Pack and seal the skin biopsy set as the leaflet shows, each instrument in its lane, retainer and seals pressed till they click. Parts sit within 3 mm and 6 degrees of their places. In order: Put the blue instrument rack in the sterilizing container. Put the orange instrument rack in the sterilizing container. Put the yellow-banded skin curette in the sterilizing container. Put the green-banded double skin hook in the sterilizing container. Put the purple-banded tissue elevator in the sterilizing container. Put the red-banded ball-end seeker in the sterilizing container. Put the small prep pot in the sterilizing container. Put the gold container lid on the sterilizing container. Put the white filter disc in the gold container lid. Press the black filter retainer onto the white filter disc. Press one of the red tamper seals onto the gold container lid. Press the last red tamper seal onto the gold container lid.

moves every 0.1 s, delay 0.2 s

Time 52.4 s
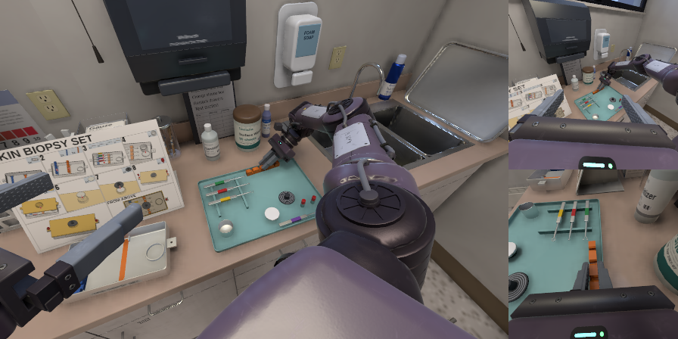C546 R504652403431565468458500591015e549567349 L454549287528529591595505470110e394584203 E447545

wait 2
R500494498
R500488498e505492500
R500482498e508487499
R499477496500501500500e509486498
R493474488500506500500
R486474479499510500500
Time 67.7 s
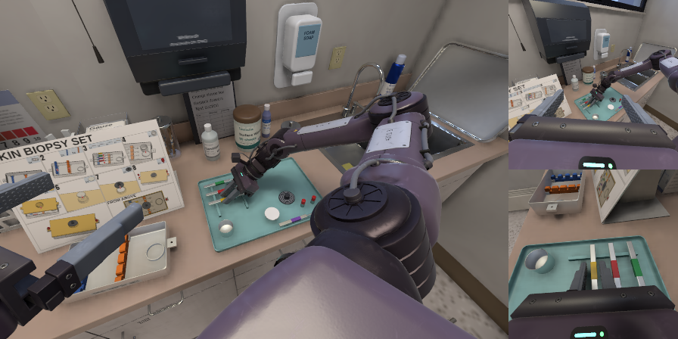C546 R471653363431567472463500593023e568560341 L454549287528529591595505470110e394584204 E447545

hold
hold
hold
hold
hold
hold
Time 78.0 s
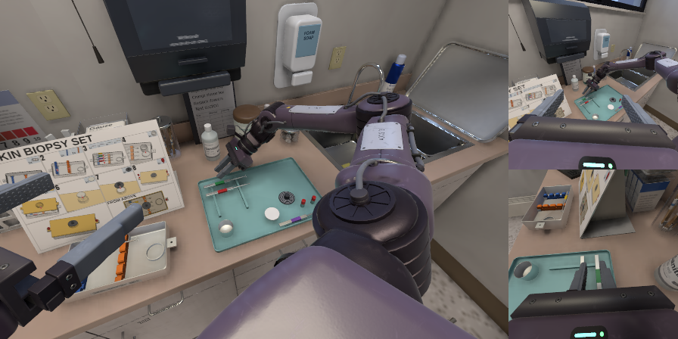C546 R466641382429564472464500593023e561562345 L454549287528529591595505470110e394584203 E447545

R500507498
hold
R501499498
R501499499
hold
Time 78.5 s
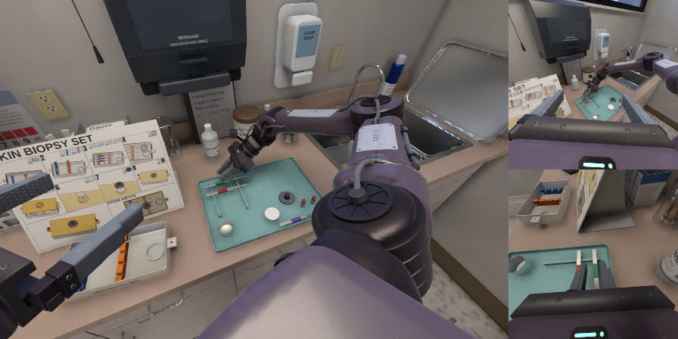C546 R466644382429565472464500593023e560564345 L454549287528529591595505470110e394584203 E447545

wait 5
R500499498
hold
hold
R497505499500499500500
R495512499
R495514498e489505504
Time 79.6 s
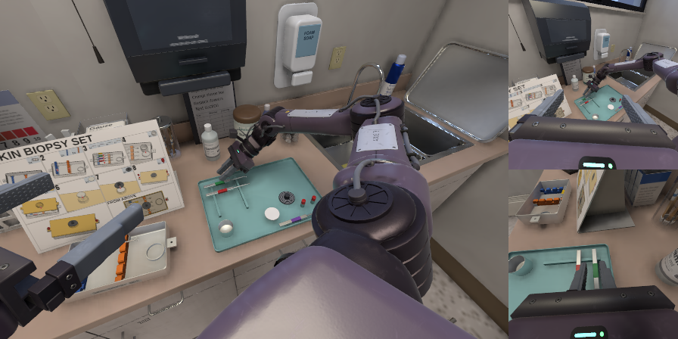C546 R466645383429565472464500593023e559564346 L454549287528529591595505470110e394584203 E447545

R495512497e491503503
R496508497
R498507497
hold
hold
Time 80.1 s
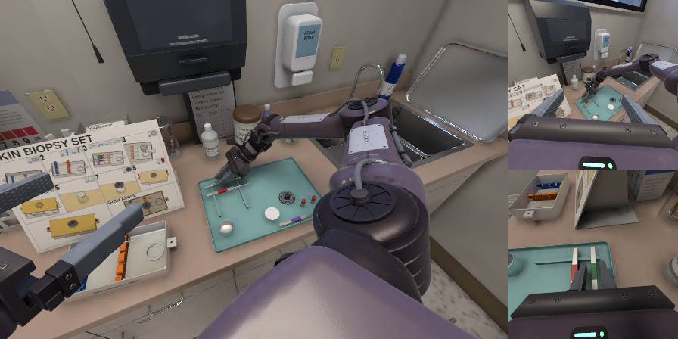C546 R463651382429565471463500593023e556566347 L454549287528529591595505470110e394584203 E447545

R500499499500500501477
hold
hold
hold
hold
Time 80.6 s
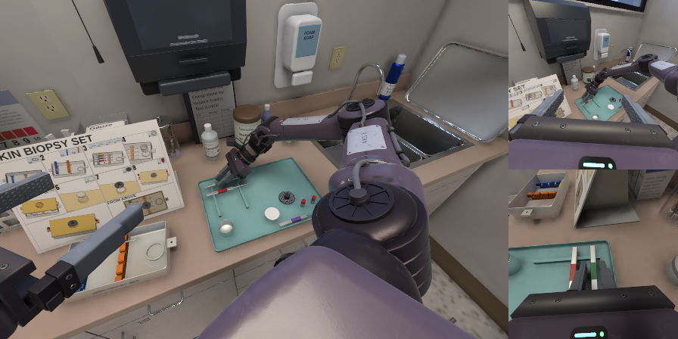C546 R463652382429564471463500593023e555567347 L454549287528529591595505470110e394584203 E447545

hold
hold
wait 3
R500494498
R500488498
R501482498
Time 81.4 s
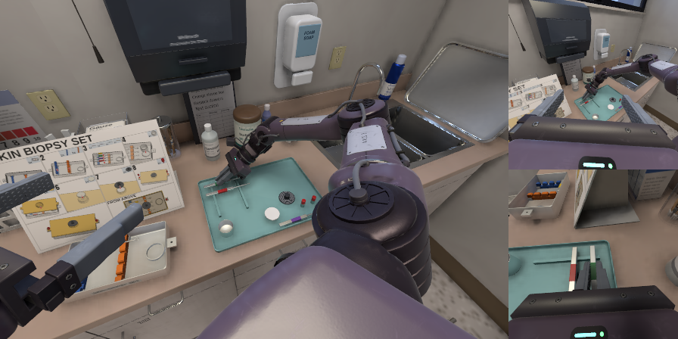C546 R463652382429564471463500593010e556566347 L454549287528529591595505470110e394584203 E447545

R500478496
R494473488
R488472477
R480479465
R475490455500501499500
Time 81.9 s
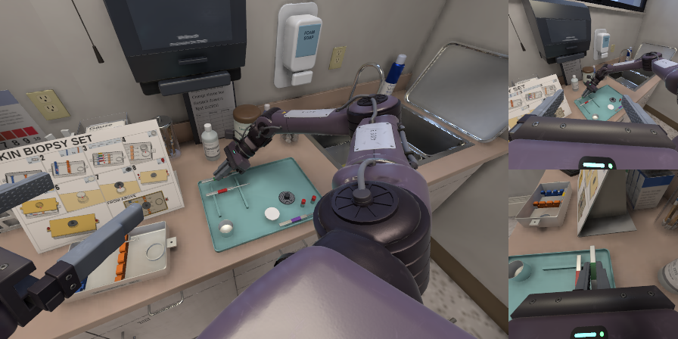C546 R461641379428564472463500593010e561562345 L454549287528529591595505470110e394584203 E447545

R472496452
R471498452500501500500
R469499454499501501500
R468499455
R466498458500501500500
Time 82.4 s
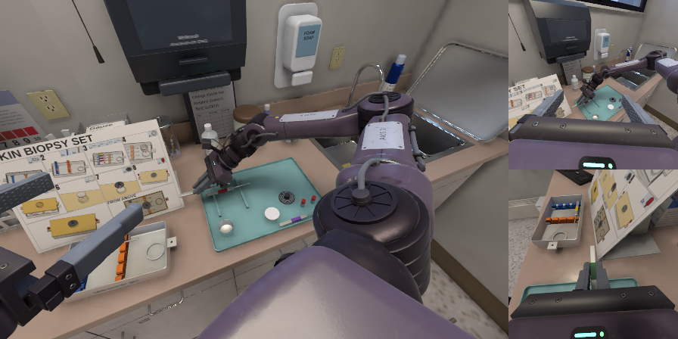C546 R447637355429565473465500593010e561562345 L454549287528529591595505470110e394584204 E447545

R462499460500502500500
R459499462e467512510
R458499465500501500500
R456498468
R455499470500501500500
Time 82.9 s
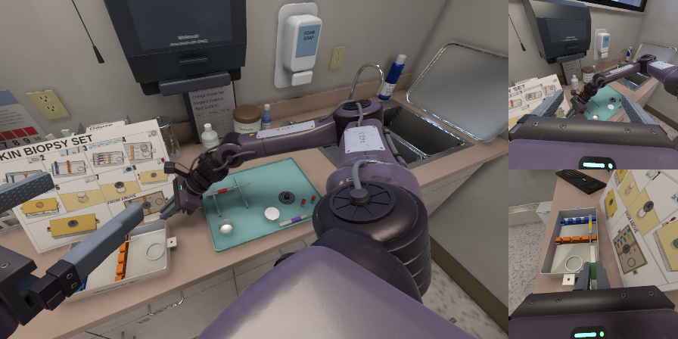C546 R426637333428564474466501594010e546569349 L454549287528529591595505470110e394584204 E447545

R454499473
R454500474500501500500
R458502476500501500500
R463505479
R469508483500501501500
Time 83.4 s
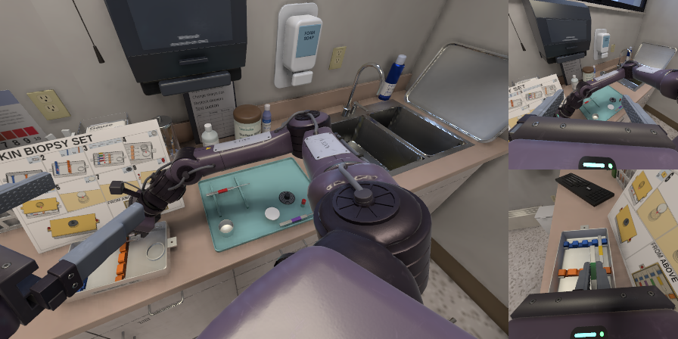C546 R401638318428564474468502595010e522577349 L454549287528529591595505470110e394584204 E447545

R476511486
R486516491501501500500
R495518496
R500515498
R501510499e496502498
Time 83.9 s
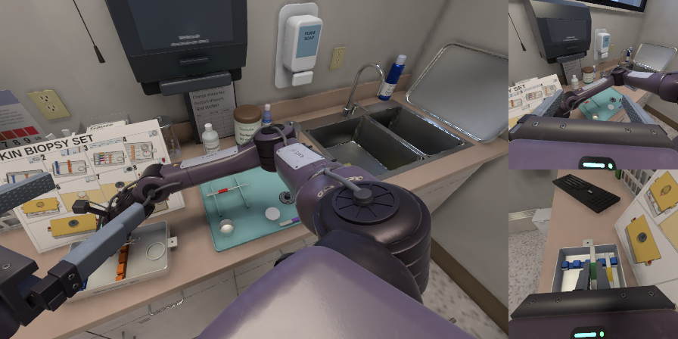C546 R388644311427564476469501595010e510582345 L454549287528529592595505470110e395584204 E447545

Re496500499
R501500499
R501499499
hold
hold
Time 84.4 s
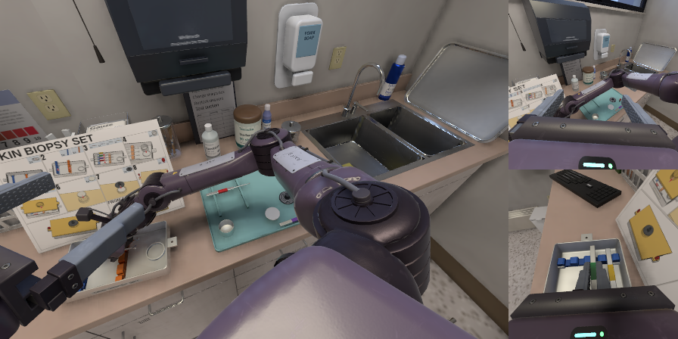C546 R388648311427564476469501595010e509583345 L454549287528529592595505470110e394584204 E447545

hold
R501500500
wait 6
R501499500
R500500501499500500500
R499502502
R500503500
R501503500
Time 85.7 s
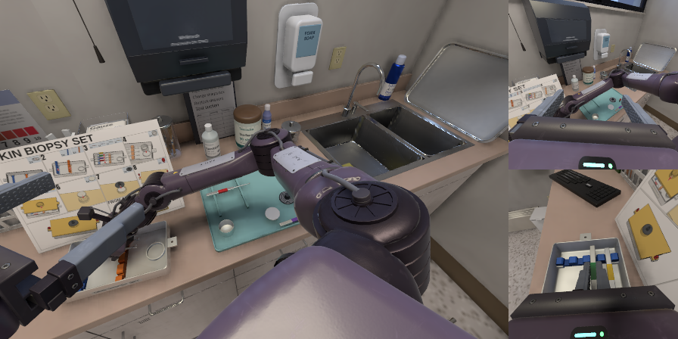C546 R388649312427564475469502595010e509583344 L454549287528529592595505470110e394584204 E447545

R501503499
R501504499
R501504499
R501503499
R500503500
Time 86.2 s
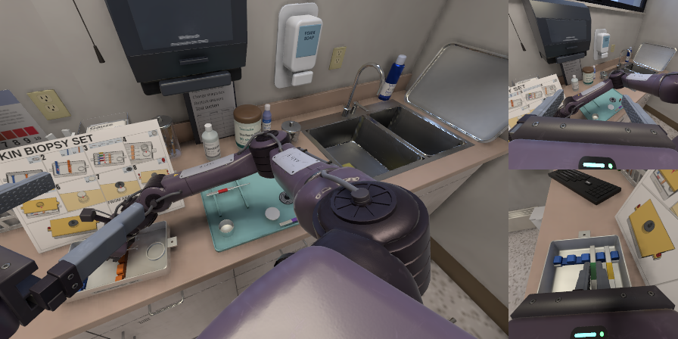C546 R388651312427564475469502595010e509584344 L454549287528529592595505470110e394584204 E447545

R500502500
hold
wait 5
R501500500500500500513
hold
hold
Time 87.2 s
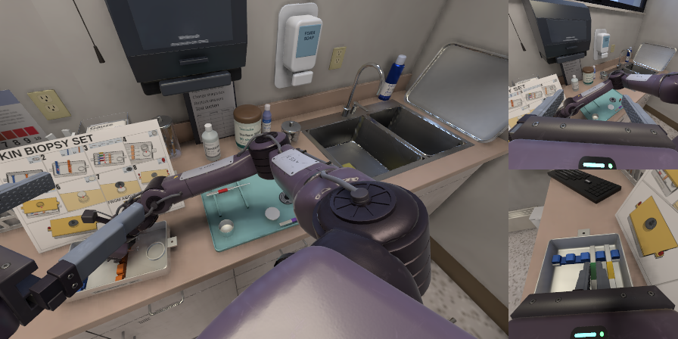C546 R387653312427564475469502595010e509585344 L454549287528529592595505470110e394584204 E447545

hold
hold
hold
hold
hold
R501493499
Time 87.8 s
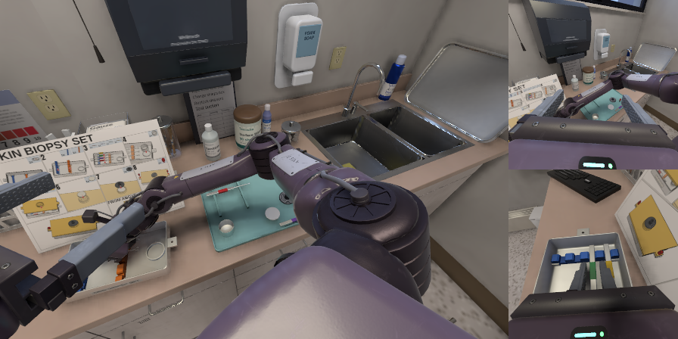C546 R387653312427564475469502595023e509585344 L454549287528529592595505470110e394584204 E447545

R501487499
R501480499
R503475499500500500495
R514473502
R527475505501499500500
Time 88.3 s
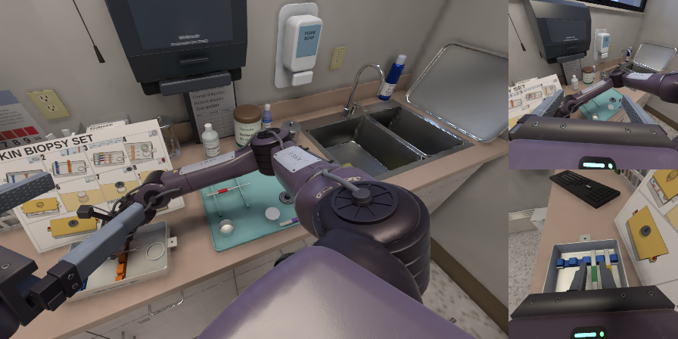C546 R388645312427564475469502595023e510582345 L454549287528529592595505470110e394584204 E447545

R541484508
R550492511
R553497511500499499500
R553498511
R552499511
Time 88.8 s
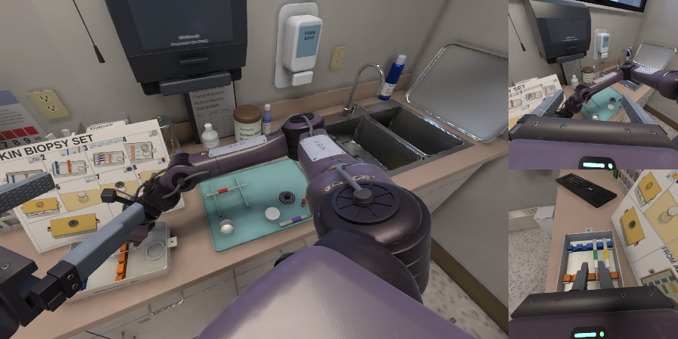C546 R410637317428565475469501595018e532575350 L454549287528529591595505470110e394584204 E447545

R552500510500499499500
R552500510
R552500511501499499500
R553501511
R552500511500499499500
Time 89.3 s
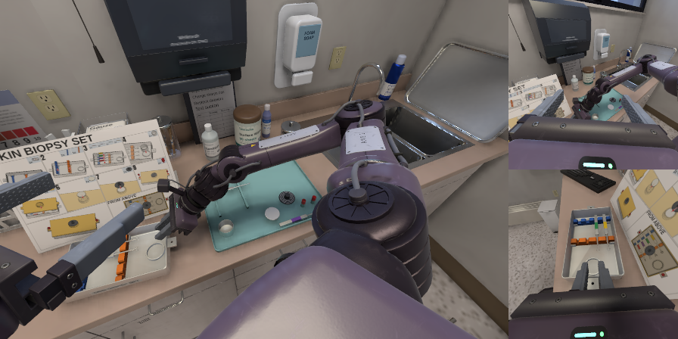C546 R438637324429566475468501595018e559565346 L454549287528529591595505470110e394584204 E447545

R552500510500498499500
R552500510
R552500511
R552500511501499499500e527479473
R552500510
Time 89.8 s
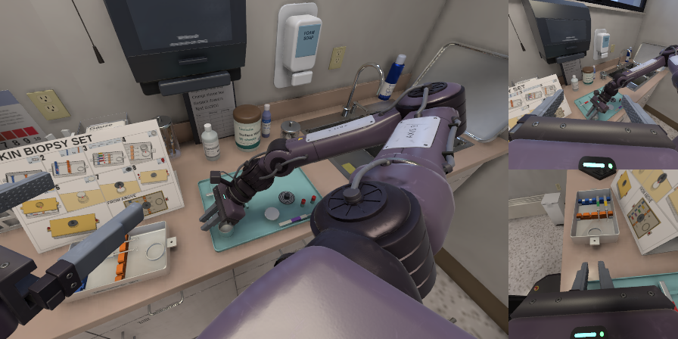C546 R467637331430567474466501594018e579550333 L454549287528529591595505470110e394584204 E447545

R551500510
R552501511500499499500
R552500511
R552501511501499499500
R551502510e506486483
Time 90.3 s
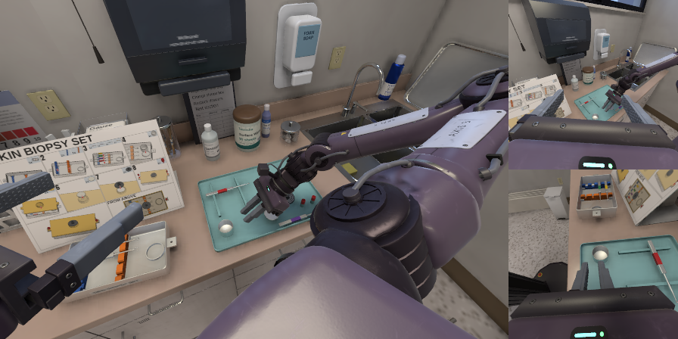C546 R496638338431568474465500594018e589538319 L454549287528529591595505470110e394584204 E447545

R548502510e503490488
R545503509500499499500e501492493
R540505508
R534508507
R524512504
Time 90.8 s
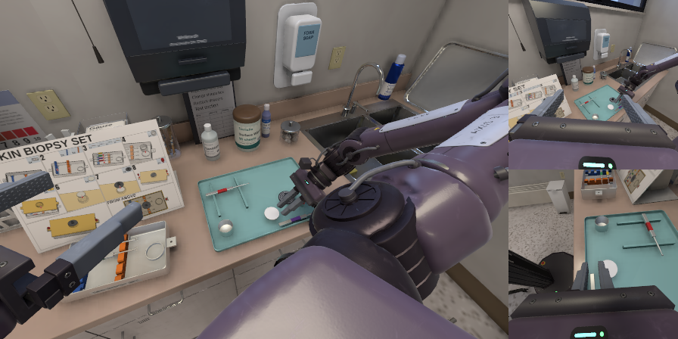C546 R522639344433569474463500593018e591532312 L454549287528529591595505470110e393584204 E447545

R516515502
R508515501
R503513499501499499500
R500507498
R500502498500500500500
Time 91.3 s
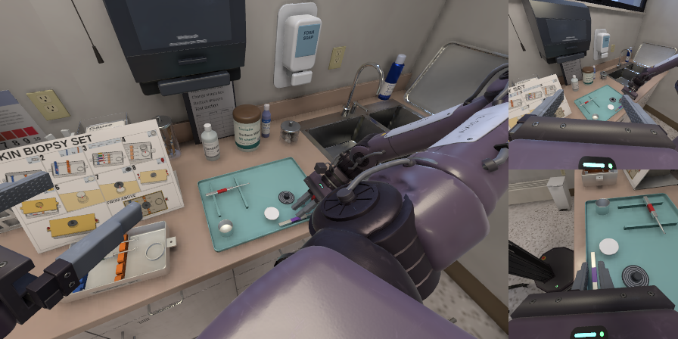C546 R529647346433569473463500593018e589534316 L454549287528529591595505470110e393584204 E447545

hold
hold
hold
hold
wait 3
R499499498
